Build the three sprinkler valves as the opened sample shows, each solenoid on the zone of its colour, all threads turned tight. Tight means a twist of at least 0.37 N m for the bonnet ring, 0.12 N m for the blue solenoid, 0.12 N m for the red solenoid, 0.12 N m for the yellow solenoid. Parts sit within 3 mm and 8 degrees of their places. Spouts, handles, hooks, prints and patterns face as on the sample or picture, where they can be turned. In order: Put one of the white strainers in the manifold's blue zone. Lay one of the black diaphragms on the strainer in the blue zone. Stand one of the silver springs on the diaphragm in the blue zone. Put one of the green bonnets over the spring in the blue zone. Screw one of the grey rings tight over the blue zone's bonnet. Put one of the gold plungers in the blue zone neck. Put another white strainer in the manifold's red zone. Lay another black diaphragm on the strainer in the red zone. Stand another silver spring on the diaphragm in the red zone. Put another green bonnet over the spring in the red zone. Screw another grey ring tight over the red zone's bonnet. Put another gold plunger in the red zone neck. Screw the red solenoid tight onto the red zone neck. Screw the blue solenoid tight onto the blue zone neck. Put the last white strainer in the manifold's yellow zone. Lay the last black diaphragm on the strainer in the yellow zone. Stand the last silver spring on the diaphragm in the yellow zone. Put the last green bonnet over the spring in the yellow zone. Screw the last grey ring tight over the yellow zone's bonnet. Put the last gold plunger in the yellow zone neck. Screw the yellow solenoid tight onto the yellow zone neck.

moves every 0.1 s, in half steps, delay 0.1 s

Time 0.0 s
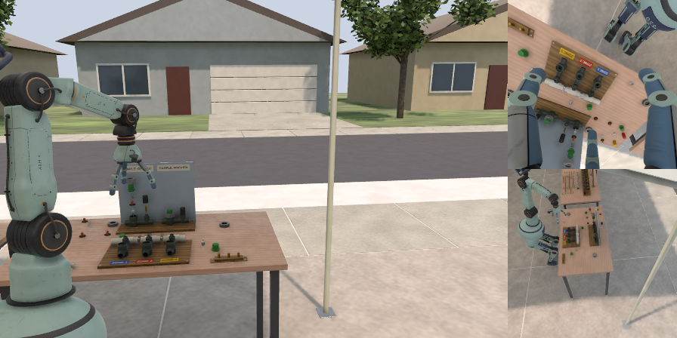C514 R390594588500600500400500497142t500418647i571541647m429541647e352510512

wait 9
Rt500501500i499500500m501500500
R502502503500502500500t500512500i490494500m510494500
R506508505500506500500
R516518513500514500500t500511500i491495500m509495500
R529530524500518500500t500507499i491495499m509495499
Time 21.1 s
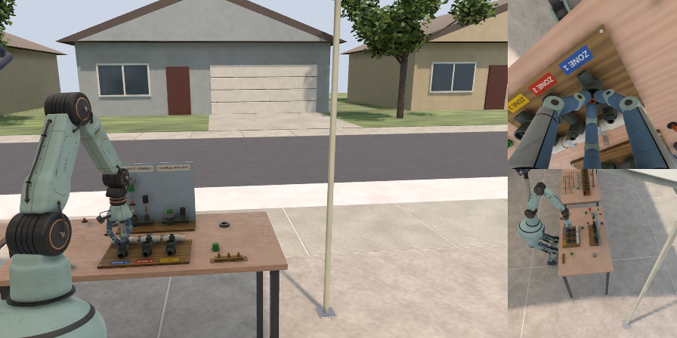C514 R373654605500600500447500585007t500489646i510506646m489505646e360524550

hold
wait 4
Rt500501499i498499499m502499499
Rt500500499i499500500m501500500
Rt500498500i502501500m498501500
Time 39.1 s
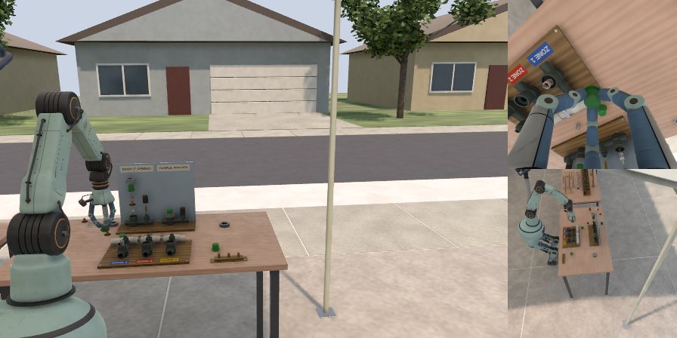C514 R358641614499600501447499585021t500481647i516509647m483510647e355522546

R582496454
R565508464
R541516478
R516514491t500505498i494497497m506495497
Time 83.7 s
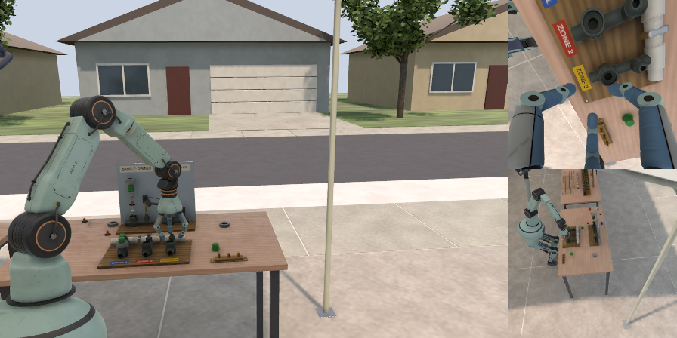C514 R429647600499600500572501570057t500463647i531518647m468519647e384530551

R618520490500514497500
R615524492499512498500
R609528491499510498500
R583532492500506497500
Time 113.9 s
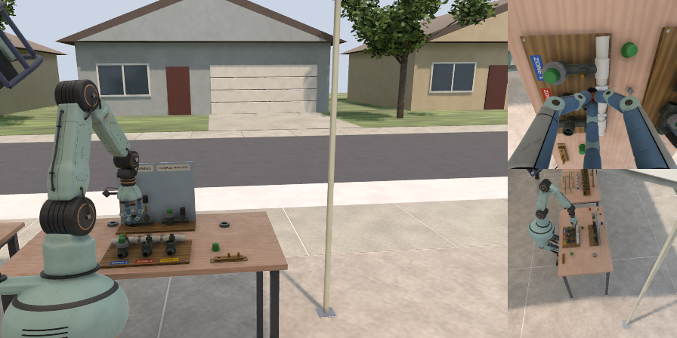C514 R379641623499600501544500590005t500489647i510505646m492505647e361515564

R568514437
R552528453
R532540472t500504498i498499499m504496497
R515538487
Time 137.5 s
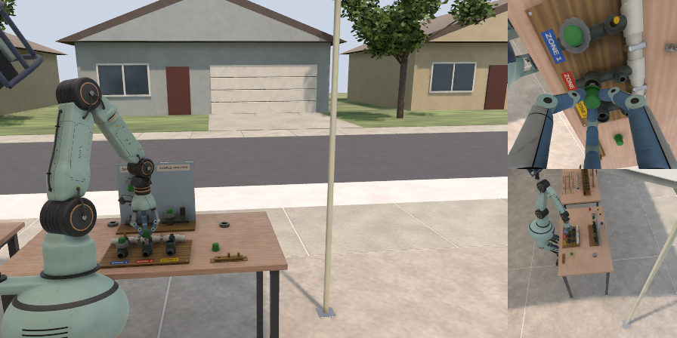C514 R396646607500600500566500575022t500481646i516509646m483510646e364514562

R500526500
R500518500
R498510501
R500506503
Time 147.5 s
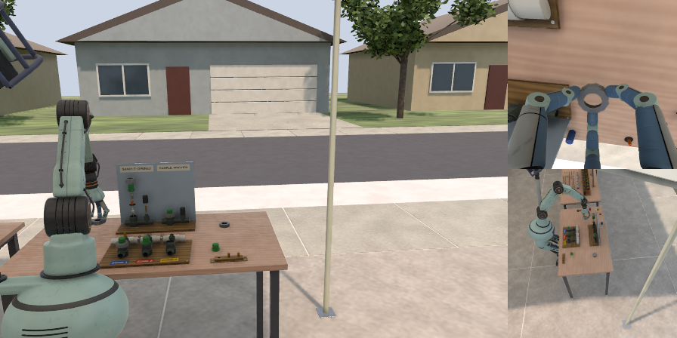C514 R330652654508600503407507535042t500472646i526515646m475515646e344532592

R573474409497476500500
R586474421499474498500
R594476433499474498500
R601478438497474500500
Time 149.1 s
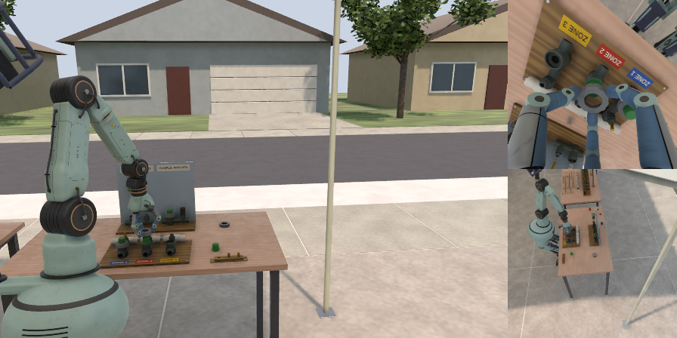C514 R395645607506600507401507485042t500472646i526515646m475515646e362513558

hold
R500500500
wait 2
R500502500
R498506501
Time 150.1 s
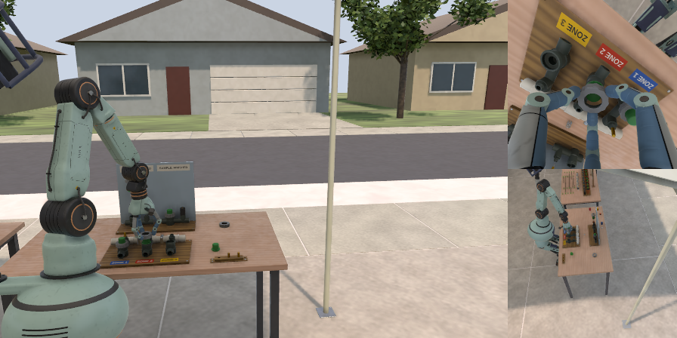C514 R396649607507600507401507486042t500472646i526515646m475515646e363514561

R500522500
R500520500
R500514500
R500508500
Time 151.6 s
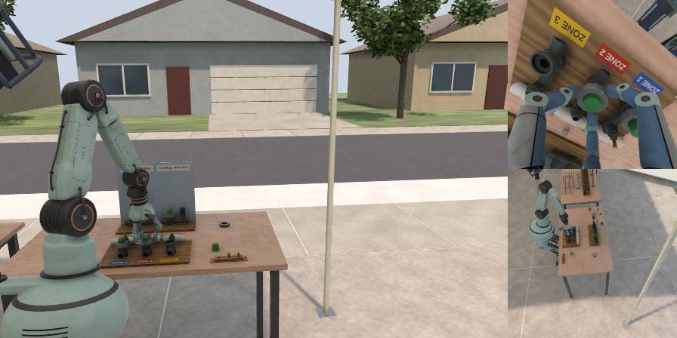C514 R395654607507600507401507486048t500468646i529516646m473516646e366516567

Rt500495500i504503500m495503500
hold
R500500500500496500500
R500500500498488501500
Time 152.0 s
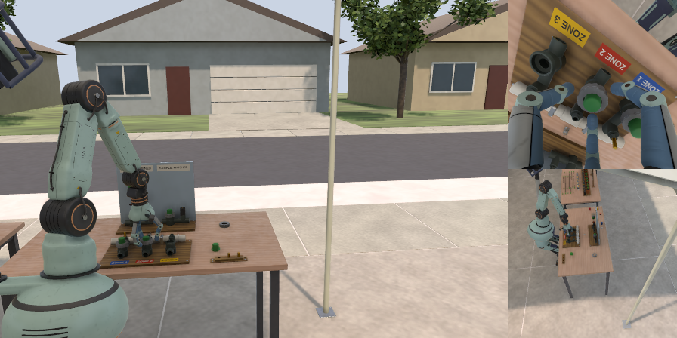C514 R395654607507600507401508486062t500461646i534520646m467519647e366516567

R500498500496476501500
R500498500492462503500
R500500500491452504500
R501502502492450506500
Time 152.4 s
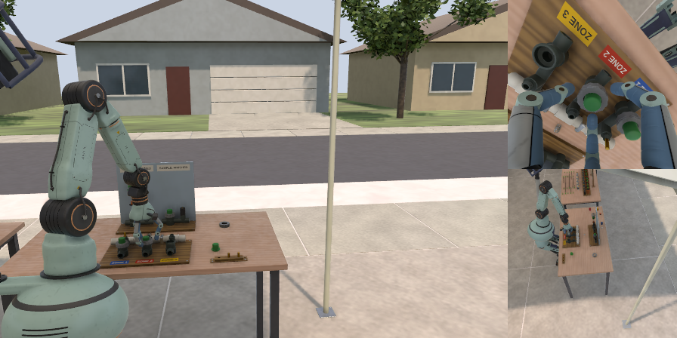C514 R395654607504600504407505463061t500461646i534520646m467519647e367516568

R501500502493456505500
R500500500495470503500
R500500500498484501500
hold
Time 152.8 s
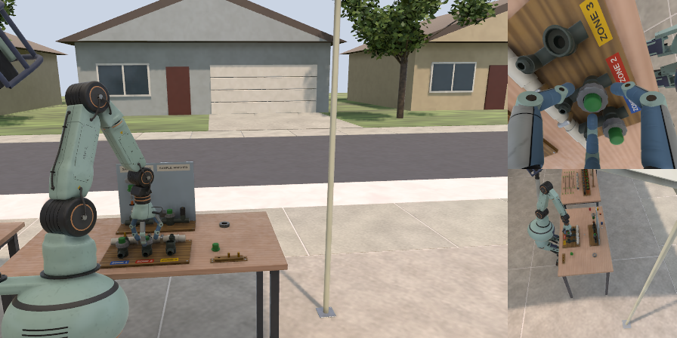C514 R395654607500600500421500439061t500461646i534520646m467519647e368517569

hold
R500500500500504500500t500505500i496498500m504498500
R500500500500506500500
R500500500500508500500t500505500m504498500
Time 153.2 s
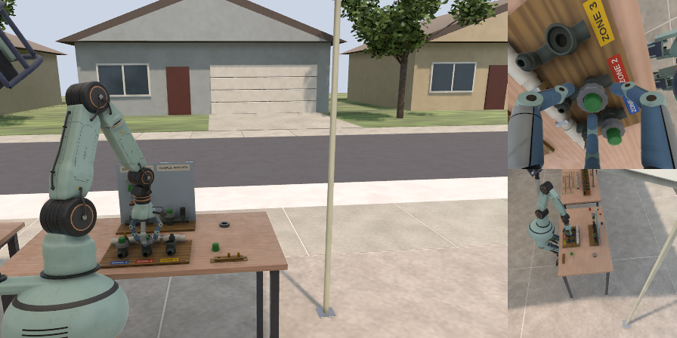C514 R395654607500600500421500438060t500462646i533519646m467519647e368517569

R500500500500512500500t500505500i496498500m504498500
R500500500500524500500t500505500i496498500m504498500
R500500500500540500500t500505500i497498500m504498500
R500500500500554500500t500499500i497498500m504497500
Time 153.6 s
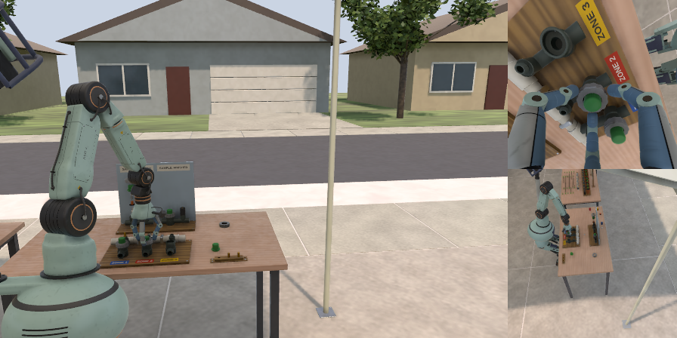C514 R395654607500600500415500448049t500469647i529517646m472516646e368517569

R499500498500564500500t500499500i497498500m504497500
R499500498500582500500t500501500i501500500m500499500
R500500500500600500500t500508498i495498498m505496498
R500502500500608500500t500513496i489495496m512493495
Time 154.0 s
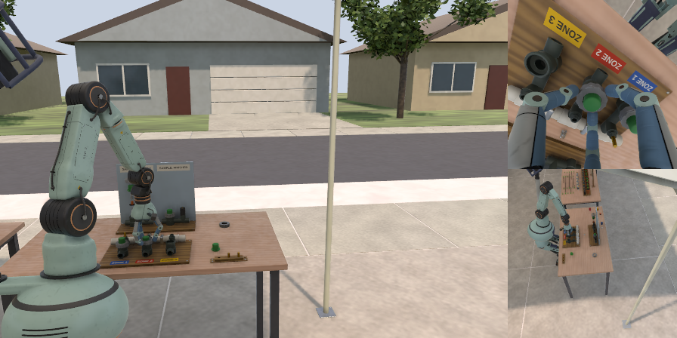C514 R395654607500600500400500504046t500468647i527515646m474515647e368517569

R500502500500610500500t500516495i484491494m516490493
R500500500500610500500
R500500500500610500500t500514495
R499500498500610500500
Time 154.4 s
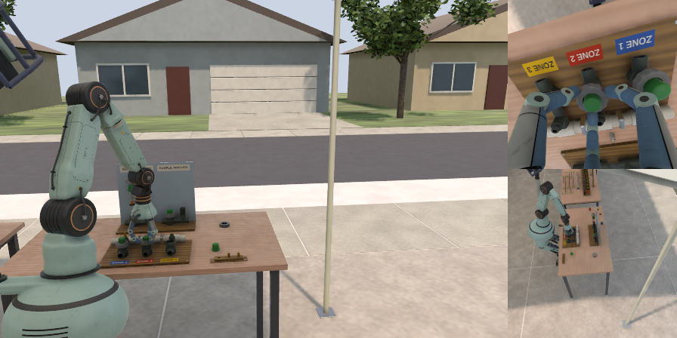C514 R395654607500600500435500576042t500471647i525514646m475515646e368517570

R497500500500612500500
R498500501500608500500
R500500500500608500500
R498500501500610500500
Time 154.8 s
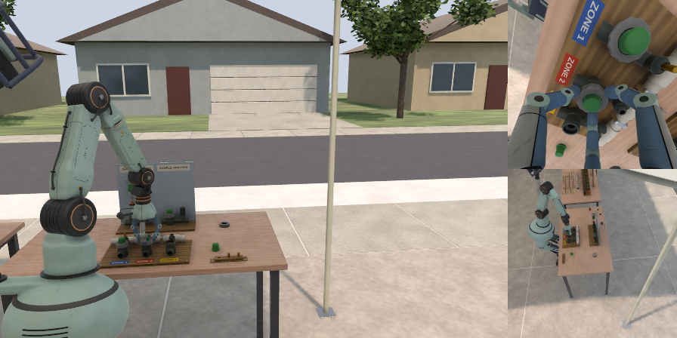C514 R396654607500600500513500599042t500471646i525515646m475515646e368517570

R497500500500612500500
R497500500500610500500
R498500501500610500500
R498500501500610500500i487490495m516489493
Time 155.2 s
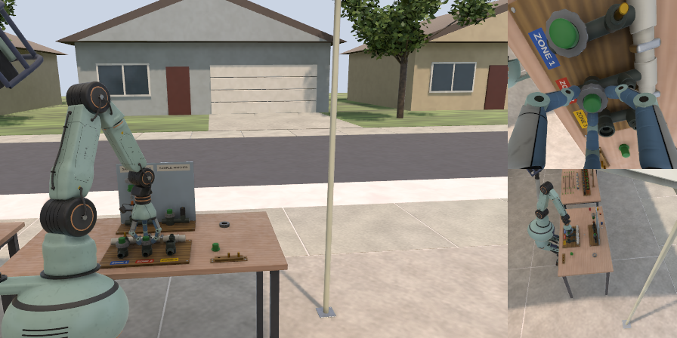C514 R395654607500600500582500557042t500471646i525515646m475515646e368517570

R498500501502610499500
R500500500502608499500
R498500501500608500500
R498500501500610500500
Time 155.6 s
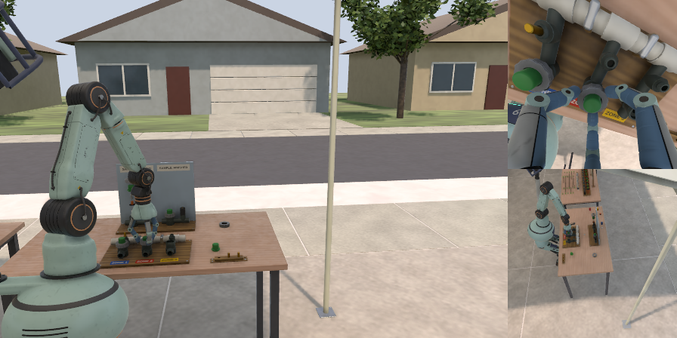C514 R395654607500600500599500488042t500471646i525515646m475515646e368517570

R498500501500612500500
R498500501500608500500
R500500500500610500500
R500500500500610500500
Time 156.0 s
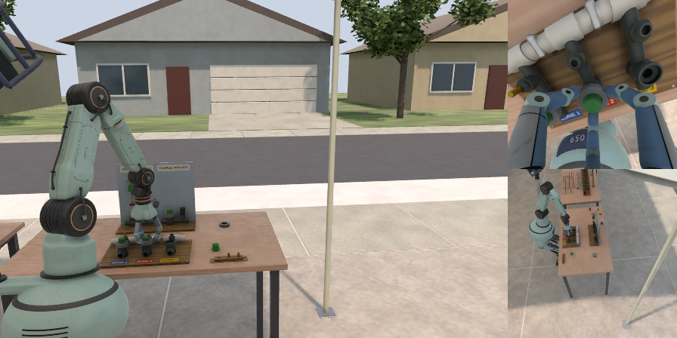C514 R395654607500600500550500413042t500471646i526515646m476515646e368517570

R500500500500608500500
R500500500500596500500
R500500500500578500500
R500500500500556500500
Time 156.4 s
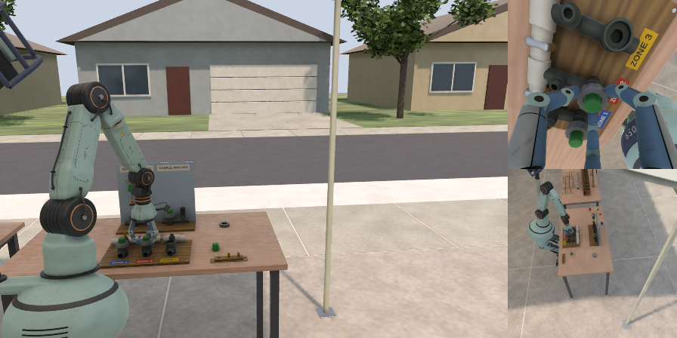C514 R395654607500600500483500401042t500471646i526514646m476515646e368517570

R500500500500540500500
R500500500500520500500
Ri485491494m514488493
hold
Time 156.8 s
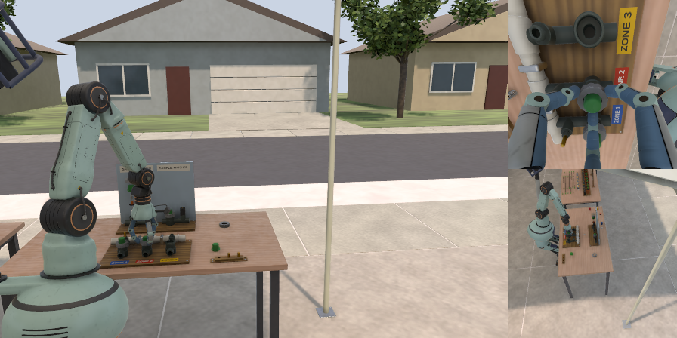C514 R395655607500600500454500411042t500471646i526514646m476515646e368517570

hold
R500500500500496500500t500507498i492495497m507494497
R500500500500490500500t500501500i500499500m501500500
R500500500500476500500t500498500i502501500m498502500
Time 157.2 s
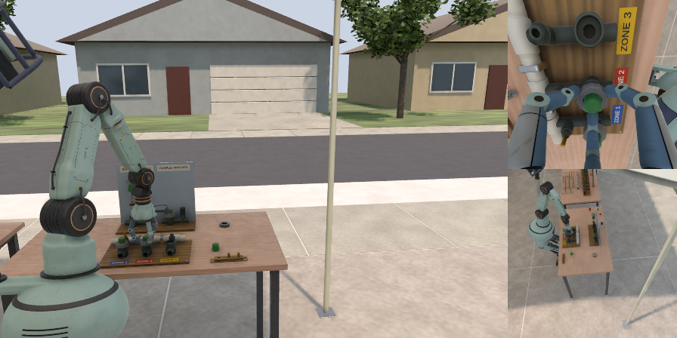C514 R395655607500600500456500410043t500471646i526515646m475515646e368517570

R500500500500458500500t500496500i504502500m497503500
R500500500500428500500t500493500i506503500m494504500
R500500500500406500500i506503500m494503500
R500500500500396500500i503502500
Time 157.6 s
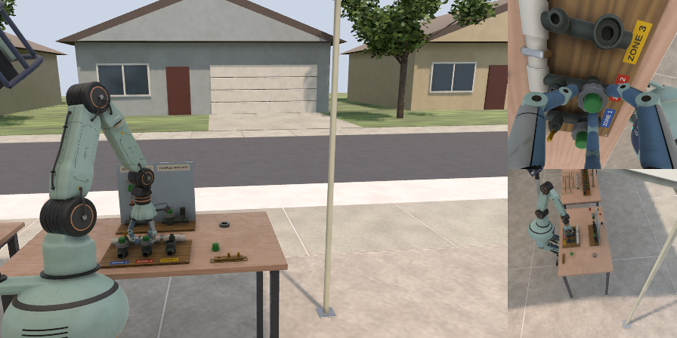C514 R395654607500600500487500401051t500466647i529517646m472517647e368517570

R500500500500392500500t500499500m498500500
R500500500500392500500
R500500500498392501500
R500500500498392501500
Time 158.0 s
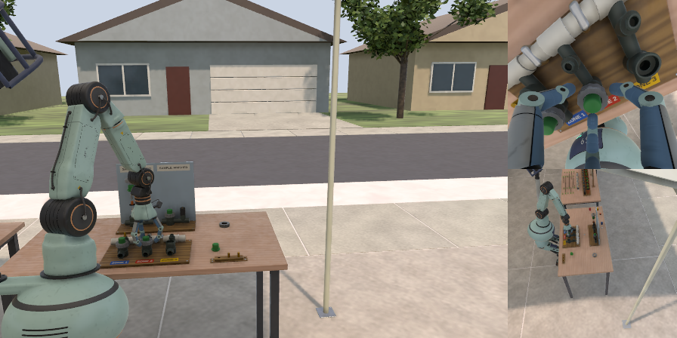C514 R395654607500600500569500428059t500463647i532519646m468519647e368517570

R500500500501392502500
R500500500501392502500
R500500500500392500500
R500500500500394500500
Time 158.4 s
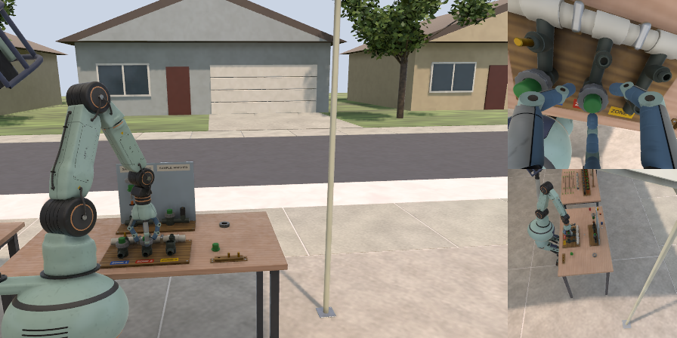C514 R395654607500600500600500501059t500463647i532519646m468519647e368517570

R500500500500392500500
R500500500500394500500
R500500500500394500500
R500500500500394500500
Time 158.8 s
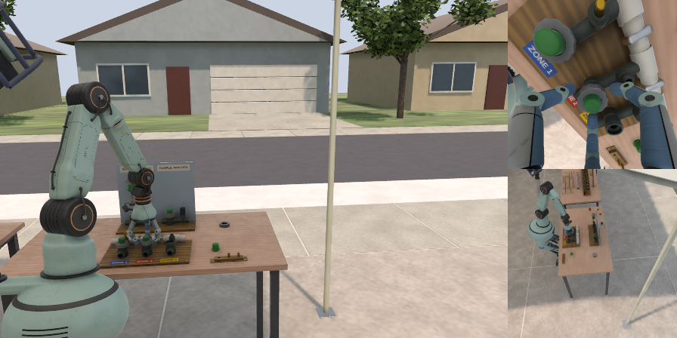C514 R395654607500600500575500566059t500463647i532519646m468519647e368517570

R500500500498394501500
R500500500498394501500
R500500500500392500500
R500500500500390500500
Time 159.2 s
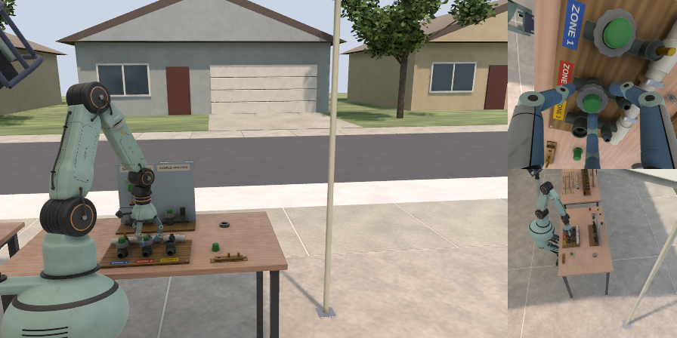C514 R395654607500600500493500600059t500463647i532519646m468519647e368517570

R500500500500394500500
R500500500500396500500
R500500500500396500500
R500500500500394500500
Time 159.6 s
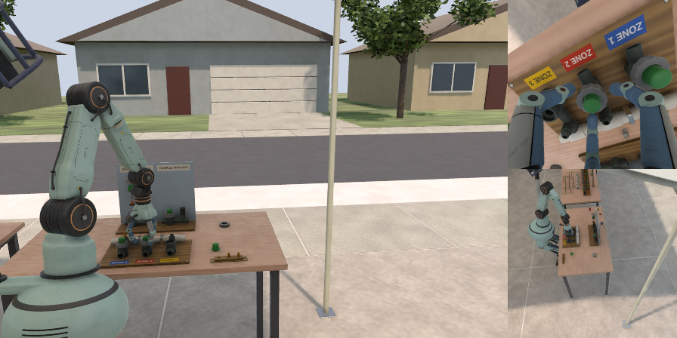C514 R395654607500600500423500564059t500463647i532519646m468519647e368517570

R500500500500392500500
R500500500500394500500
R500500500500396500500
R500500500500408500500
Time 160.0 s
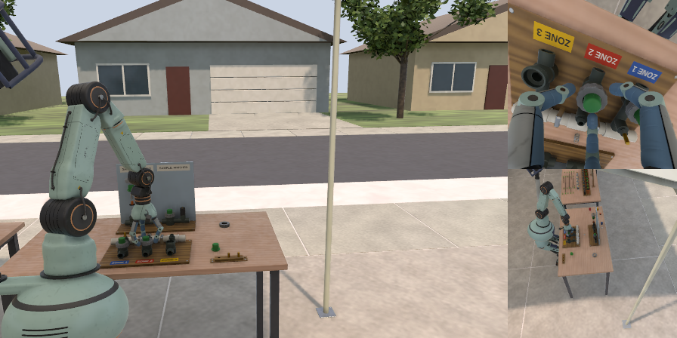C514 R395654607500600500401500489059t500463647i532519646m468519647e368517570

R500500500500422500500
R500500500500442500500
R500500500500462500500
R500500500500480500500
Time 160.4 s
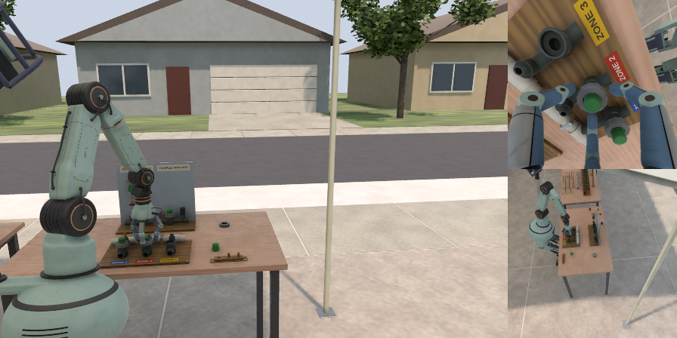C514 R395654607500600500420500440059t500463647i532519646m468519647e368517570

hold
hold
R500500500500504500500t500505500i496498500m504497500
R500500500500506500500
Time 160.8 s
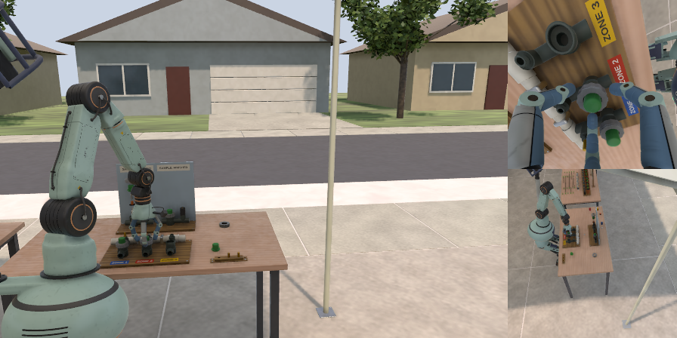C514 R395654607500600500423500436059t500463647i532519646m468519647e368517570

R500500500500508500500t500505500i496498500m504497500
R500500500500512500500t500505500i496498500m504498500
R500500500500526500500t500505500i496498500m504498500
R500500500500540500500t500503500i496498500m504498500
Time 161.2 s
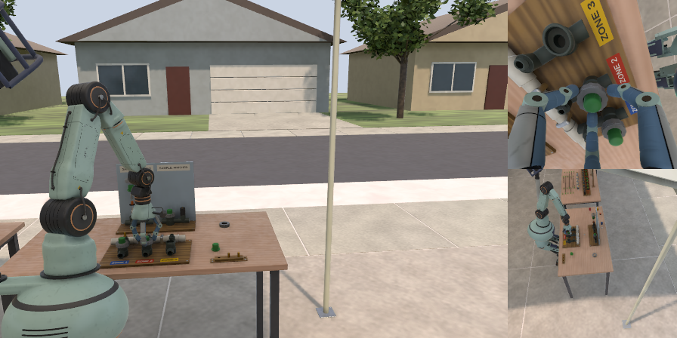C514 R395654607500600500419500441048t500468647i528516646m472516647e368517570

R500502500500552500500t500500499i501500500m504498500
R499502498500564500500t500504499i497498499m503498499
R499500498500580500500t500510497i490495497m509495497
R500500500500592500500t500515495i483491494m515491493
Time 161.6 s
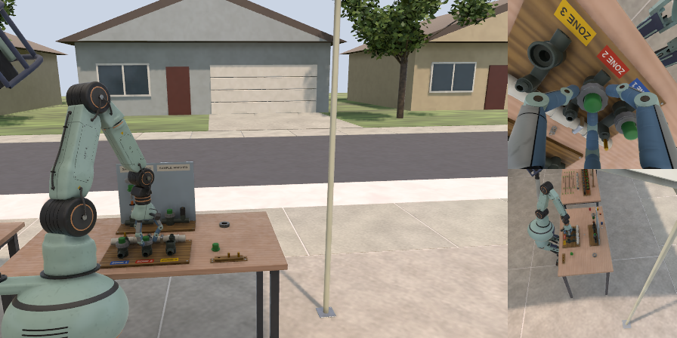C514 R395655607500600500401500483045t500469647i527515646m475515647e368517570

R500500500500600500500t500516494i483491493m516490492
R499500498500604500500
R499500498500604500500m516491493
R499500498500600500500t500514495
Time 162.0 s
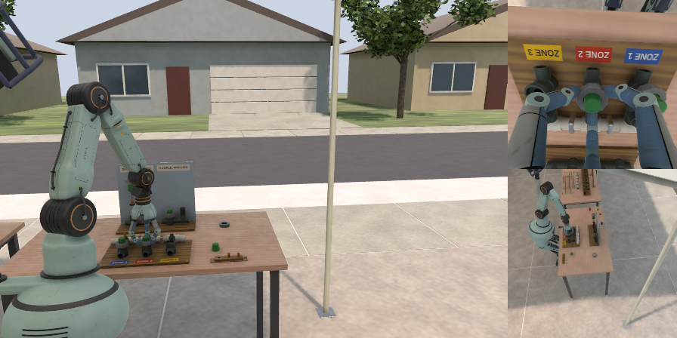C514 R395655607500600500417500555042t500471647i525515646m475514646e368517570

R497500500500602500500i485491494
R497500500500600500500
R498500501500602500500
R498500501500602500500
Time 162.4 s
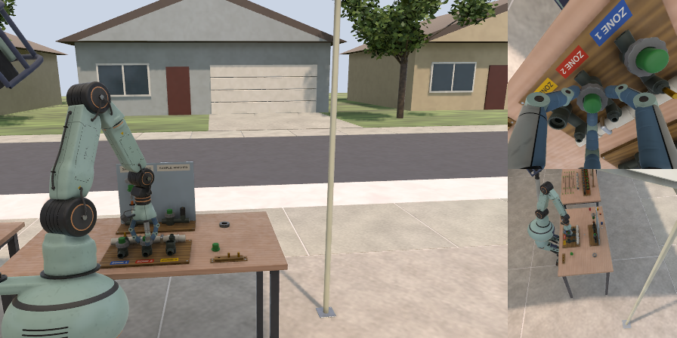C514 R396655607501600500478500598042t500471646i525515646m475514646e368517570

R497500500500602500500
R497500500501604502500
R498500501501602502500
R498500501500600500500
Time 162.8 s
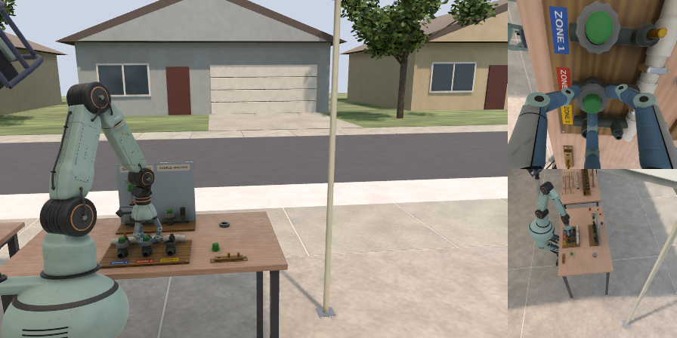C514 R396655607500600500553500585042t500471646i525515646m475514646e368517570

R498500501500600500500
R498500501500604500500
R498500501500602500500
R498500501500602500500
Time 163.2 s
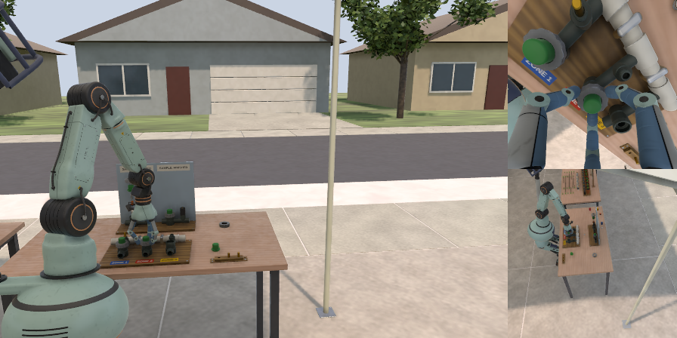C514 R395655607500600500594500533042t500471646i525515646m475515646e368518570

R498500501500602500500
R498500501500602500500i485490494m516489493
R498500501499604498500
R500500500499602498500
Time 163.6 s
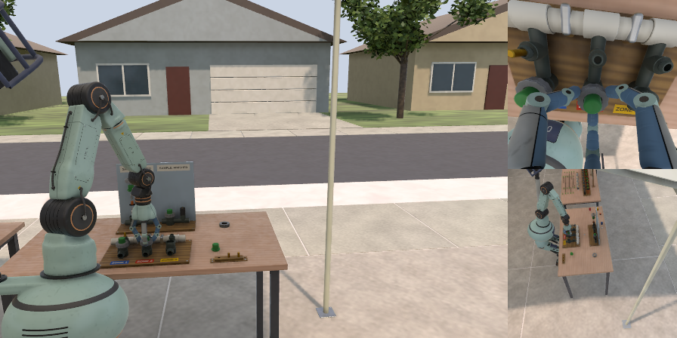C514 R395655607500600500591500459042t500472646i526515646m475515646e368518570

R500500500500602500500
R500500500500602500500
R500500500500602500500
R500500500500600500500
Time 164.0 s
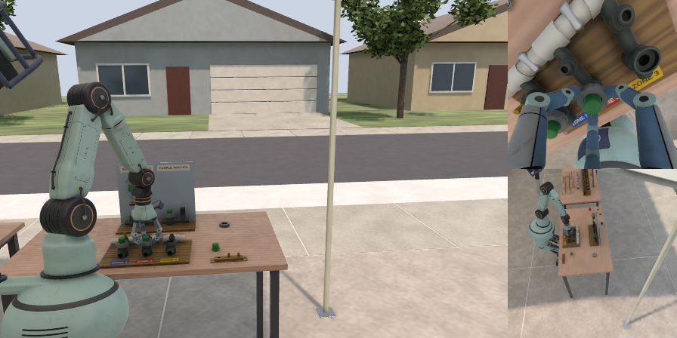C514 R395655607500600500536500407042t500471646i526515646m476515646e368518570

R500500500500592500500
R500500500500576500500
R500500500500558500500
R500500500500538500500
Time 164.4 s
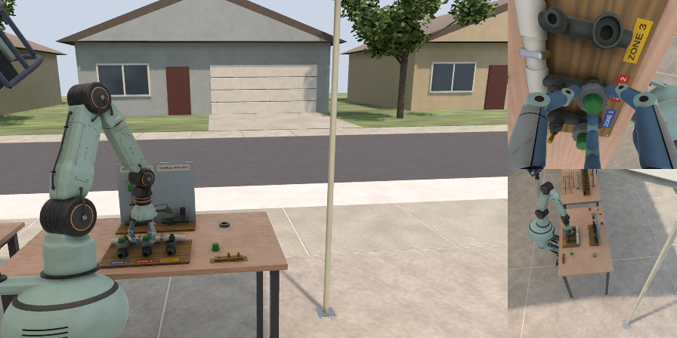C514 R395655607500600500465500406042t500471646i526515646m476515646e368518571

R500500500500520500500
hold
hold
R500500500500496500500t500510497i488493495m511491495
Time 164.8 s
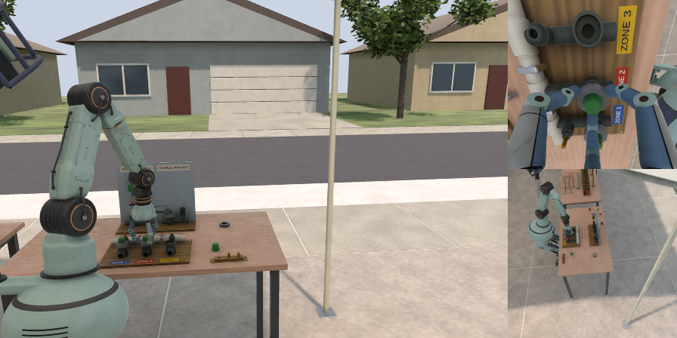C514 R395655607500600500453500412042t500471646i526515646m476515646e368518571

R500500500500490500500t500503499i496498499m504497499
R500500500500474500500t500499500i501500500m499501500
R500500500500456500500t500497500i503501500m498502500
R500500500500430500500t500495500i505502500m496503500
